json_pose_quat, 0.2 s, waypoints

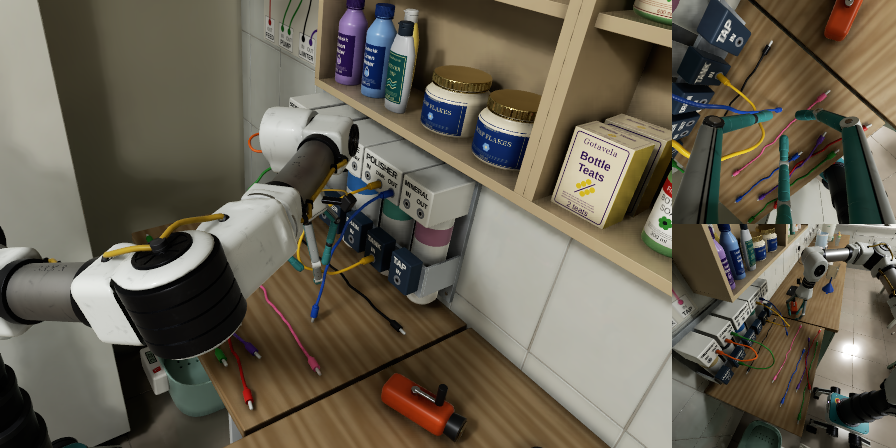R 572 -258 177, 23 3 -97, -96 -15 -23, 40, tips 0 -27 200, 23 13 200, -23 13 200. Base. Camera 126 -899 780, 51 67 -54, 82 -57 8
{"arm": {"position": [0.572, -0.258, 0.177], "rotation": [0.088, -0.756, 0.644, -0.078], "gripper": 0.040, "thumb": [0.000, -0.027, 0.200], "index": [0.023, 0.013, 0.200], "middle": [-0.023, 0.013, 0.200]}, "base": [0.000, 0.000, 0.000]}

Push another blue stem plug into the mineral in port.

{"arm": {"position": [0.555, -0.263, 0.150], "rotation": [0.076, -0.690, 0.719, -0.035], "thumb": [0.000, -0.026, 0.200], "middle": [-0.023, 0.014, 0.200]}}
